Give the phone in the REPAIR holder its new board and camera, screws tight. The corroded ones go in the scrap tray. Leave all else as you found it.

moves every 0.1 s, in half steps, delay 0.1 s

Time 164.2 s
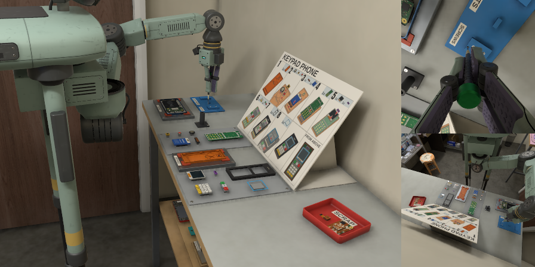C524 R510614610500600501563499578006e422569586

R401498454498452501500e398518483
R418508461498460501500e417504476
R444514473496472501500
R472516487
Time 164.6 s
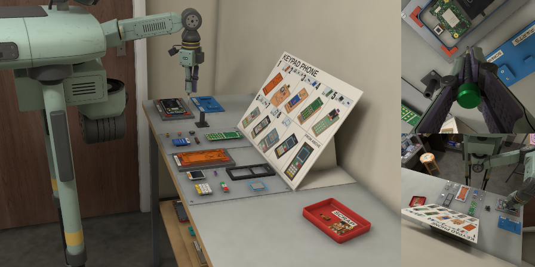C524 R492614602501600501537499593006e404571581

R490512495498496501500
R499506498
hold
hold
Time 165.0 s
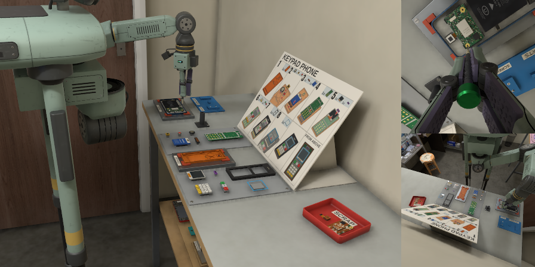C524 R489616600500600500533500594006e403571581

hold
R500500500501500502500
R499502498
hold
R500502500502500499500
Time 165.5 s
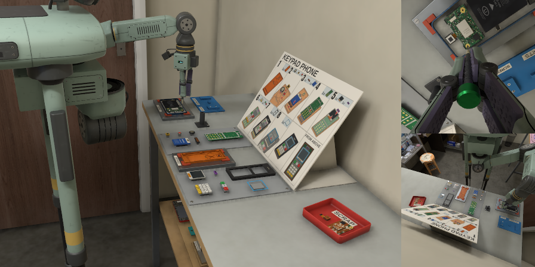C524 R489616600499600500533500594006e403571581

hold
hold
hold
R500502500
R499504498
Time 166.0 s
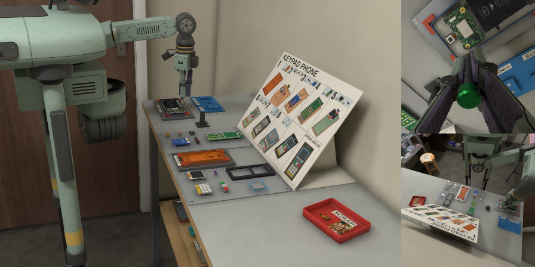C524 R489617600500600501533499594006e403571581

R500504500
R500504500
hold
hold
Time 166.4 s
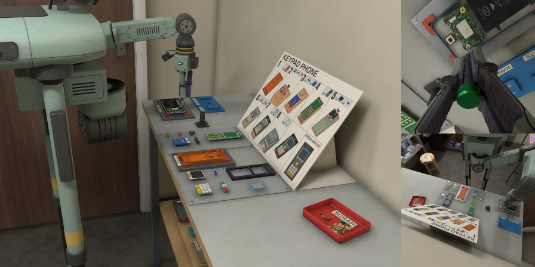C524 R489617600500600501533499594006e403572581

hold
R500498500501500502500
hold
hold
hold
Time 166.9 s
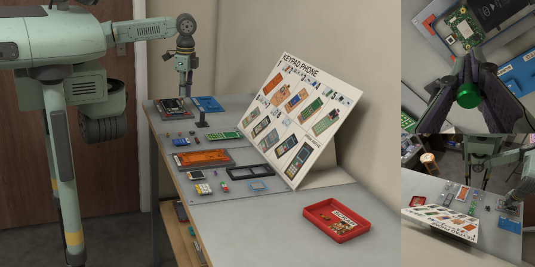C524 R489617600499600501533499594006e403571581

hold
R500502500
R500504500
R500506500
hold
R500506500
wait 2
R498506501497524499500
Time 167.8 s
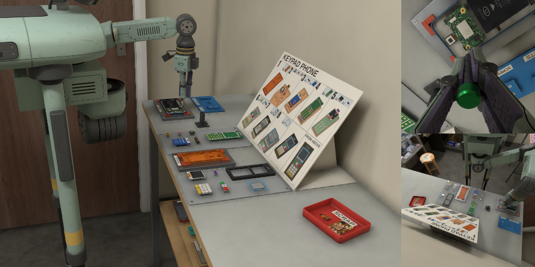C524 R489617600499600501533499594006e403571581

R497506499497554499500
R497506499497584499500
R497506497498608501500
R495506498498618501500e498522507
